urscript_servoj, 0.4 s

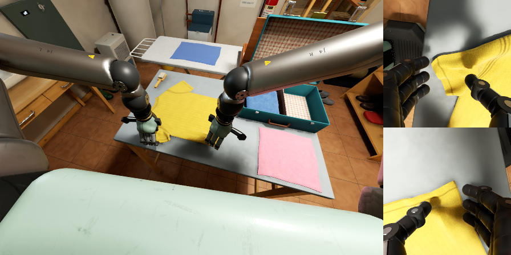R joints 112 19 -118 123 -62 7 39, 400 -68 56, 0 0 -100, -88 47 0, 43, tips 0 -31 145, 23 30 146, 0 29 147, -23 29 147. L joints 112 48 -119 136 -72 1 -4, 376 220 57, 0 1 -100, 100 3 0, 50, tips 0 35 145, 23 -33 147, 0 -33 147, -23 -33 147. Torso joints 704. Base. Head 8 58. Camera 123 11 576, 52 7 -85, 14 -99 0
servoj([1.9625, 0.3290, -2.0537, 2.1524, -1.0841, 0.1269, 0.6854]) # right
rq_move(168) # right
set_thumb([0.000, -0.031, 0.145]) # right
set_index([0.023, 0.030, 0.146]) # right
set_middle([0.000, 0.029, 0.147]) # right
set_ring([-0.023, 0.029, 0.147]) # right
servoj([1.9507, 0.8448, -2.0738, 2.3679, -1.2537, 0.0246, -0.0757]) # left
rq_move(154) # left
set_thumb([0.000, 0.035, 0.145]) # left
set_index([0.023, -0.033, 0.147]) # left
set_middle([0.000, -0.033, 0.147]) # left
set_ring([-0.023, -0.033, 0.147]) # left
set_torso([0.704])
set_base([0.000, 0.000, 0.0000])
set_head([0.1400, 1.0135])

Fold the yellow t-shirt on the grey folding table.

servoj([1.9854, 0.3214, -2.0826, 2.1490, -1.0503, 0.1316, 0.4337]) # right
rq_move(173) # right
set_index([0.023, 0.029, 0.146]) # right
set_middle([0.000, 0.028, 0.147]) # right
servoj([1.9496, 0.8455, -2.0735, 2.3545, -1.2524, 0.0316, 0.1533]) # left
rq_move(162) # left
set_thumb([0.000, 0.033, 0.145]) # left
set_index([0.023, -0.032, 0.147]) # left
set_middle([0.000, -0.031, 0.147]) # left
set_ring([-0.023, -0.032, 0.147]) # left
set_torso([0.705])
